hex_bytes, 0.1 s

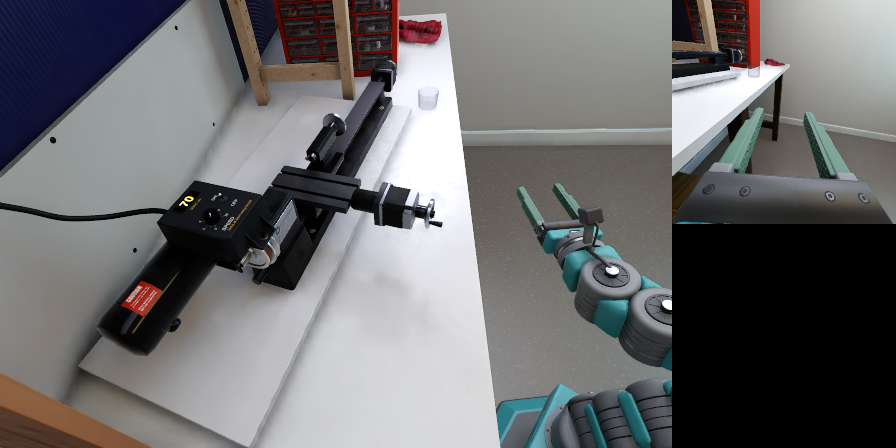R 330 538 530, -2 8 100, 100 0 2, 56. Camera 1442, -8 74 67, 99 11 0

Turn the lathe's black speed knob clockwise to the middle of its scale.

86D8017F88008008004CC
